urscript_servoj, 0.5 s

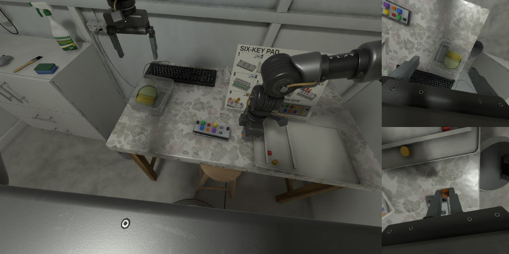R joints 100 25 -114 117 -69 0 92, 453 -183 84, 0 -1 -100, -100 4 0, 17. L joints 129 18 -127 80 -75 40 145, 588 235 325, 0 0 -100, 0 100 0, 110. Torso joints 668. Base. Camera 121 7 602, 56 5 -83, 10 -100 0
servoj([1.7515, 0.4448, -1.9868, 2.0410, -1.2031, -0.0017, 1.5985]) # right
rq_move(216) # right
servoj([2.2493, 0.3170, -2.2091, 1.3964, -1.3095, 0.6950, 2.5318]) # left
rq_move(0) # left
set_torso([0.668])
set_base([0.000, 0.000, 0.0000])

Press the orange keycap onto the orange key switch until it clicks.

servoj([1.7116, 0.1497, -1.9239, 1.7556, -1.2227, 0.0791, 1.7205]) # right
rq_move(255) # right
servoj([2.2516, 0.3148, -2.2106, 1.3922, -1.3116, 0.6994, 2.5283]) # left
set_torso([0.666])
set_base([0.000, 0.000, 0.0004])
